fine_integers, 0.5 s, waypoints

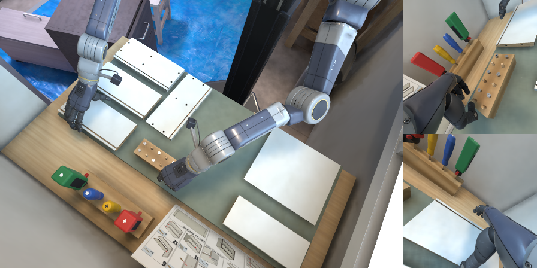R 636 -282 82, 4 5 -100, 100 0 4, 96, tips 15 -26 115, 21 121 114, 4 122 115, -12 122 112, -29 118 91. L 652 77 90, 0 0 -100, -85 53 0, 10, tips 18 -30 106, 18 -65 108, 6 -43 74, -10 -40 66, -21 -39 60. Base. Camera 749 179 840, -33 -14 -93, -56 83 7
63613,-28247,8222,-22122,-22164,-976,9600,1467,-2586,11453,2100,12095,11449,389,12181,11533,-1246,12208,11184,-2878,11833,9076,65220,7704,8992,-15247,27464,28,957,1759,-2951,10626,1765,-6469,10779,646,-4349,7430,-968,-4013,6629,-2124,-3902,5989,0,0,0

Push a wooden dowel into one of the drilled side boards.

63537,-28244,8199,-22066,-22096,-1018,9600,1541,-2782,11331,2095,12112,11440,392,12199,11527,-1258,12270,11094,-2900,11895,9000,65242,7802,6977,-15254,27453,21,1010,1761,-2912,10607,1741,-6426,10790,596,-4368,7491,-973,-4070,6641,-2142,-3941,6032,17,25,-2
